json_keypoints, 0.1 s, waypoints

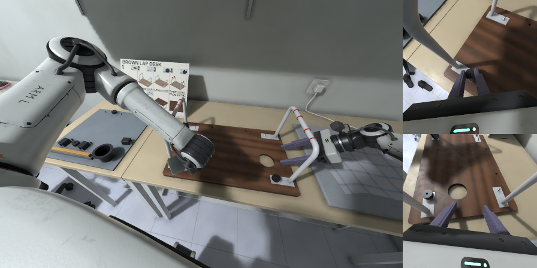R 609 -172 29, 3 67 -74, 100 -5 0, 80. L 399 210 34, 31 39 -87, 78 -62 0, 27. Base. Head 22 45. Camera 144 31 502, 66 27 -70, 38 -93 0
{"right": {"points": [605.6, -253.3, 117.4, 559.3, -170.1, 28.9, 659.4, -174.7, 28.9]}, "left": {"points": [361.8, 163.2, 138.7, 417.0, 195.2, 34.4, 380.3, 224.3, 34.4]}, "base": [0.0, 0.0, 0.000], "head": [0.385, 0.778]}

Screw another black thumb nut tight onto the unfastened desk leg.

{"right": {"points": [605.1, -252.0, 110.4, 558.4, -169.8, 21.1, 658.6, -174.3, 20.9]}, "left": {"points": [362.7, 165.0, 138.6, 408.6, 204.2, 34.4, 393.3, 217.1, 34.4]}, "base": [-0.1, 0.0, 0.000], "head": [0.370, 0.779]}
